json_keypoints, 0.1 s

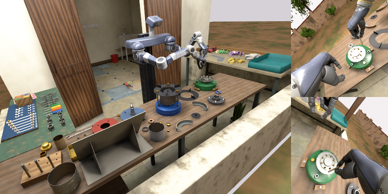R 498 238 229, 1 5 -100, 38 92 5, 0, tips 16 38 125, 16 55 126, 6 44 67, -10 42 59, -21 40 54. L 371 411 289, -1 -1 -100, -100 10 1, 10, tips 15 -29 125, 15 -64 125, 7 -43 74, -10 -40 66, -21 -39 60. Base. Camera 1512 -1055 782, -76 46 -47, 56 82 -9
{"right": {"points": [496.3, 232.3, 348.9, 493.7, 228.7, 228.6, 501.4, 247.2, 229.5], "thumb": [16.4, 38.4, 125.0], "index": [16.0, 55.4, 126.0], "middle": [6.5, 43.9, 66.6], "ring": [-10.3, 41.8, 59.0], "little": [-21.3, 40.4, 53.6]}, "left": {"points": [371.8, 412.0, 408.6, 356.0, 412.7, 288.7, 386.0, 409.8, 288.5], "thumb": [15.3, -28.6, 124.8], "index": [15.2, -64.3, 125.5], "middle": [6.5, -43.2, 74.0], "ring": [-9.7, -39.9, 66.2], "little": [-21.0, -39.2, 59.6]}, "base": [0.0, 0.0, 0.000]}

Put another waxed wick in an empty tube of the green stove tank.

{"right": {"points": [497.1, 267.5, 334.7, 495.7, 264.7, 214.3, 501.8, 284.1, 215.5], "thumb": [17.2, 46.1, 122.9], "index": [17.2, 47.8, 123.6], "middle": [6.4, 43.9, 66.4], "ring": [-10.5, 42.1, 58.6], "little": [-20.9, 40.3, 53.6]}, "left": {"points": [371.9, 412.2, 408.5, 356.2, 412.9, 288.6, 386.0, 410.0, 288.4], "thumb": [15.5, -28.3, 125.0], "index": [15.2, -63.4, 125.5], "middle": [6.5, -43.3, 74.2], "little": [-21.5, -40.0, 58.8]}, "base": [0.0, -0.1, 0.000]}
